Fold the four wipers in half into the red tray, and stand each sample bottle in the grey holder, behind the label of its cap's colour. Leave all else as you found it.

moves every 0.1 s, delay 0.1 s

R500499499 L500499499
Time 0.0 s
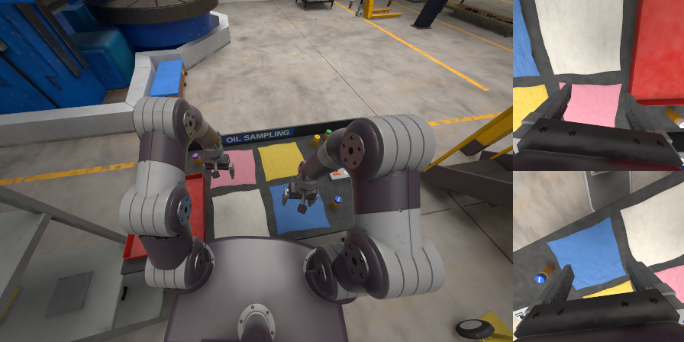C554 R545665324500600499400500504094e548546292 L462666359500600500400500504094e460554316

B500504503
B501515510
B503529520
B504542528
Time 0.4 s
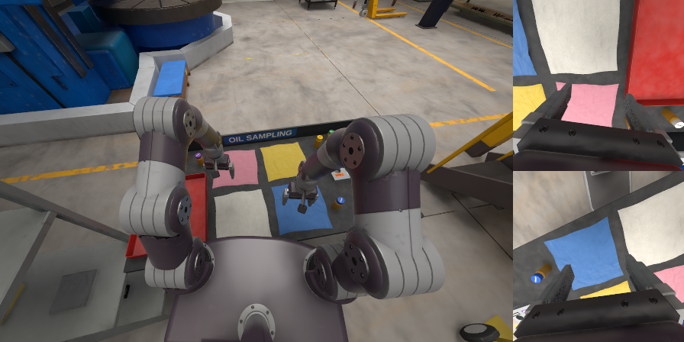C554 R543665324499600499400499504094e548546292 L460666359499600500400499504094e460554316

B504552535
B504559539
B504560540
B504556538
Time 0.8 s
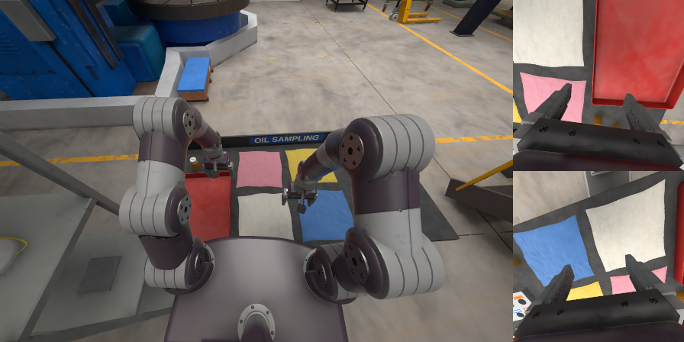C554 R545665324500600499400500504094e549546292 L462666358500600500400500504094e461554315

B503549534
B503539527
B502526518
B501511508
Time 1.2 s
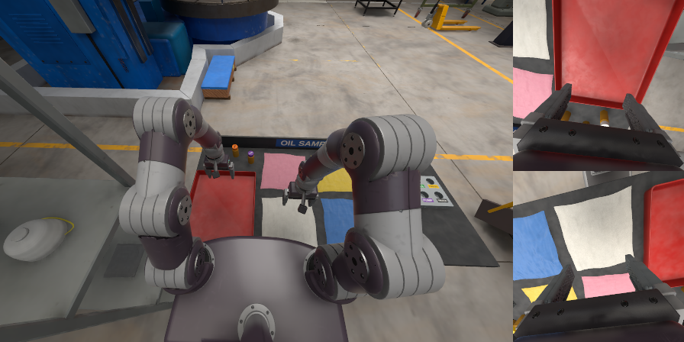C554 R546665324501600499400501504094e551546292 L463666358500600500400500504094e463554315

hold
hold
R503502499500497500476 L506501496500503500476 B500501500
R501504499500493500500 L506505494500507500500
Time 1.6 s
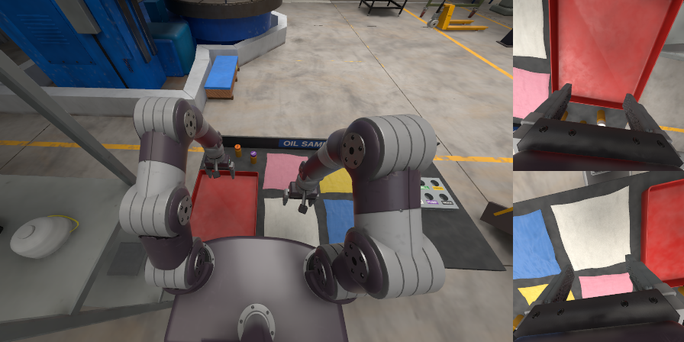C554 R544666324500600499400500502080e547546293 L462666358500600500400500506080e459554316

R502507499500490500500 L509508491500510500500
R506509498500488500500 L515509489500512500500
R510510498501486500500 L521509488500514500500
R511510498501485500500 L522509487500515500500
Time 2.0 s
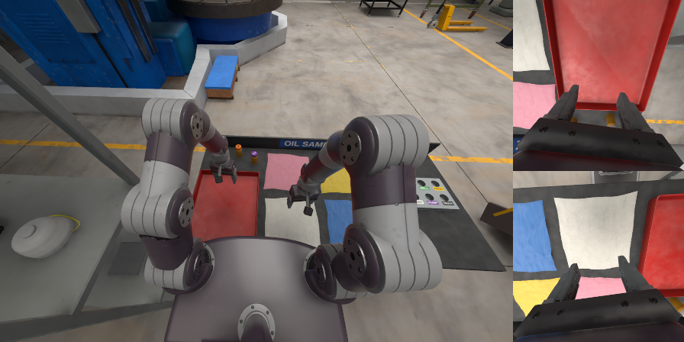C554 R548669324500600499401500485070e550548296 L470670354499600500403499523070e465555316

R510511498500485500500 L521509487500515499500
R509511498500485499500 L520510487500516499500
R509510498501485499500 L520511487500516500500
R509510497501485500500 L520510487500515500500
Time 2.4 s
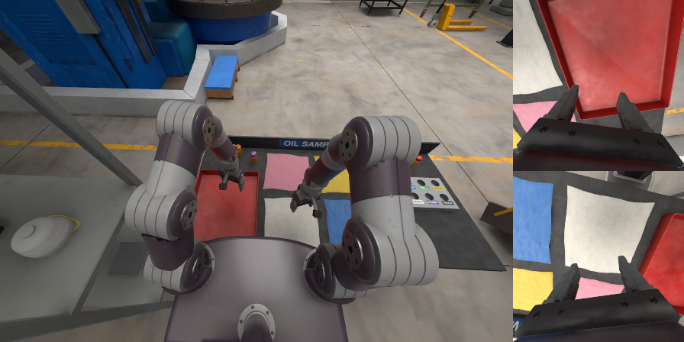C554 R553675323500600500409500460070e552552299 L480676348499600500412499548070e471557316

R509511498500486500500 L521510487500515499500
R509511498500486500500 L521510487500515499500
R509511498500485500500 L520510487500515500500
R509510498500485499500 L520510487500515500500
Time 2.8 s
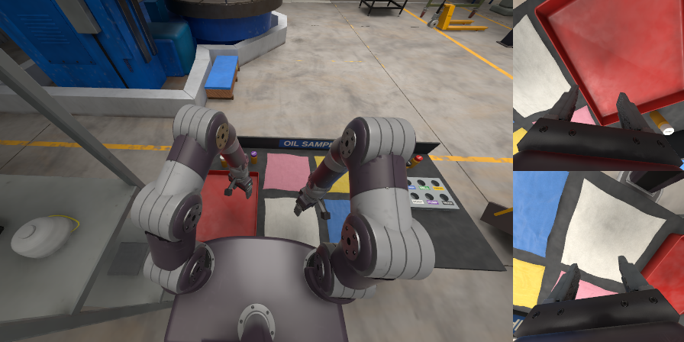C554 R556680323500600499418499443070e554555303 L488680344499600500424500565070e477560316

R509510498501485499500 L520510487500515499500
R508510498501485500500 L520510487500515499500
R508511498500486500500 L520510487500515500500
R509511498500486500500 L520510487500515500500
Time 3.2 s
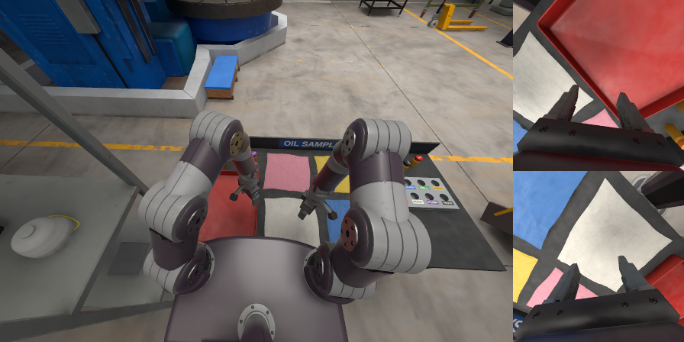C554 R560685322500600499435499424070e557559307 L498685338499600500443499582070e485563315

R509511498500485500500 L520510487500515499500
R509510498501485500500 L520511487500515499500
R509510497501485499500 L519510487500515500500
R508510498501485499500e507511502 L519510487500515500500e509505498
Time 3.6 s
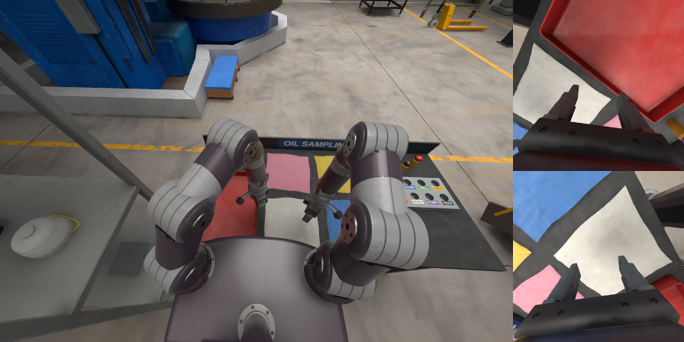C554 R564689322500600500451500413070e561564309 L506690334499600500460499592070e492567313

R508511498500485500500 L520510487500515499500e517510496
R508510498500485500500 L520510487500515500500
R509510498500486500500 L520510488500515500500
R509511498500486500500 L520511488500514499500
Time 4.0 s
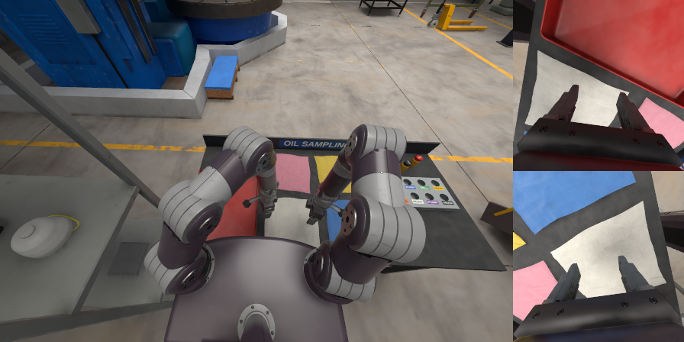C554 R567695321500600500472500404070e565568313 L515694328499600500482500598070e500571311

R508509499501486500500 L519509488500514499500
R507508499501487500500 L516508488500513500500
R505506499500490500500 L513507491500511500500
R504504499500492500500 L510505493500508499500
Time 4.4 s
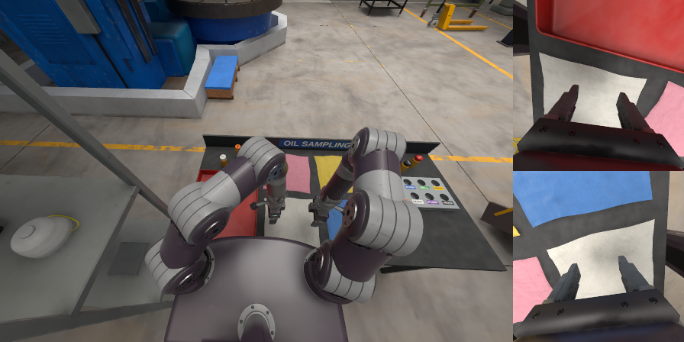C554 R571699321499600500491500400070e568572314 L522698324499600500502500600070e506575308

R502502499e495506481 L505502496500504499500
Re493504481
Re492503481
Re492504481 L499499499
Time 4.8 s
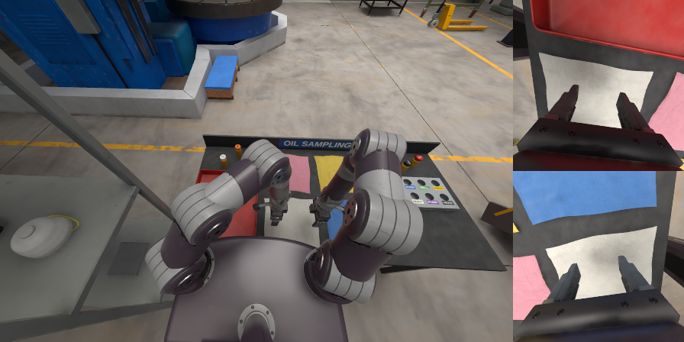C554 R571699321499600500495500400070e569572314 L524699323500600500505500600070e507576307

Re492504481
Re493504481
Re493504481
R499500499e492504481 L499499499
Re492504481
Re493504481
Re493504481 L499499499
Re493504482
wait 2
R499505499 L499505499
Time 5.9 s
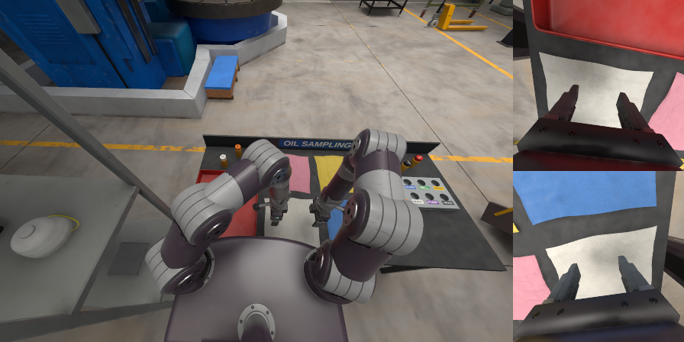C554 R571699321499600500494500400070e569573314 L524699323500600500505500600070e507576307

R498511499 L498511499
R498517499 L498518499
R498522499500500499500 L498523499
R498524498 L498525498
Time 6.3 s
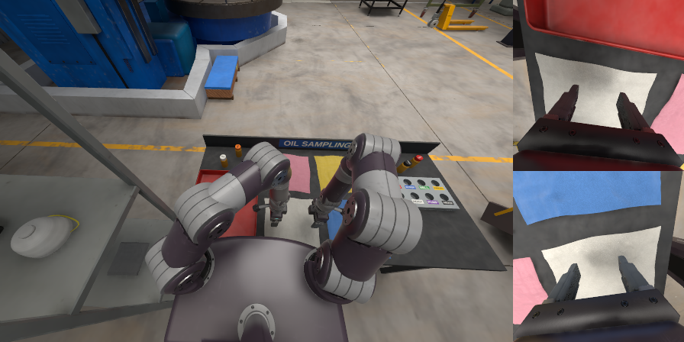C554 R571707321499600500495500400070e569580314 L524707323499600500505500600070e509583309

R498523498 L497524498
R498519498 L497519498
R498513499 L499513499500500499500
L499507500
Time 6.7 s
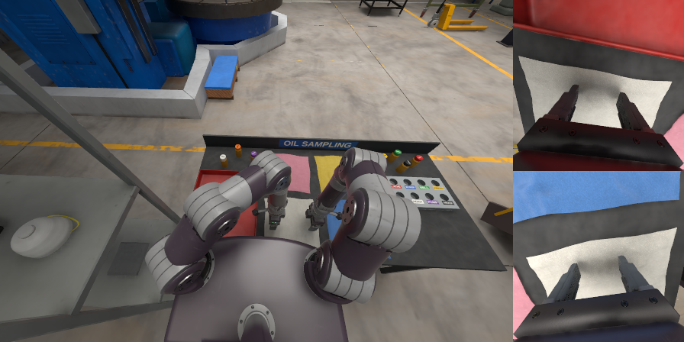C554 R570716320500600500495500400070e568589314 L523715323500600500505500600070e511591311

R499501499
L499499499
hold
hold
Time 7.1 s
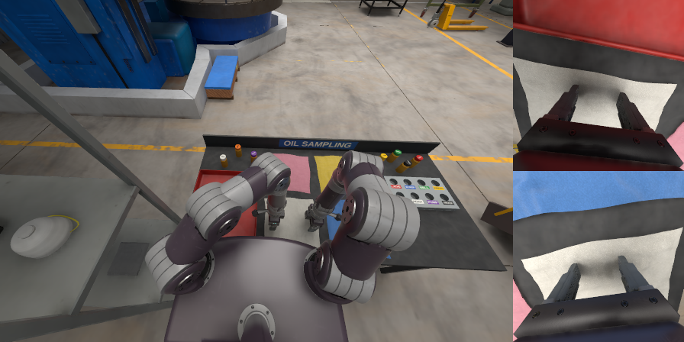C554 R570716320500600500495500400070e568590313 L523716323500600500505500600070e511591311

hold
hold
R499498499
hold
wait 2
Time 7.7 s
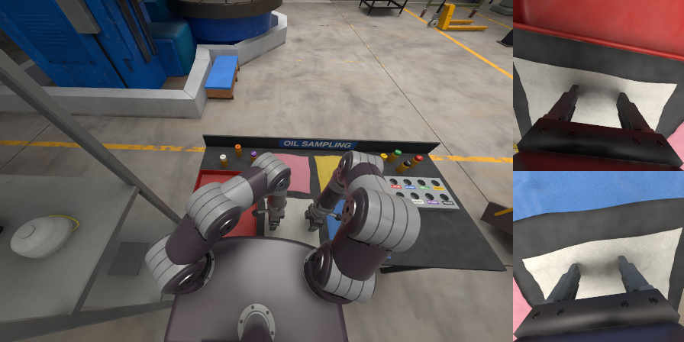C554 R570716320500600500495500400070e568589313 L523716323500600500505500600070e511591311

hold
L499501499
hold
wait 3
R499501499 L499500499
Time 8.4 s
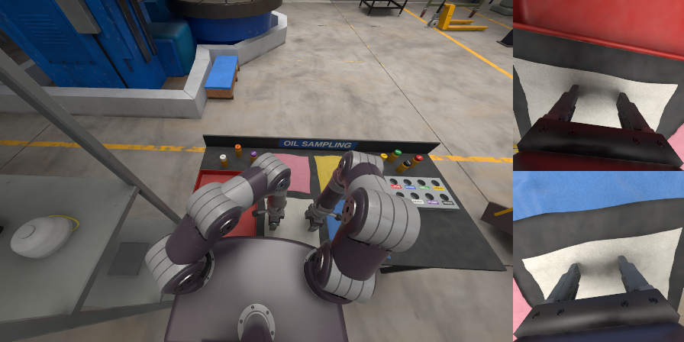C554 R570716320500600500495500400070e568589313 L523717323500600500505500600070e511592311

L499501499
R499501499
R499501499 L499501500
R499502499 L499501499
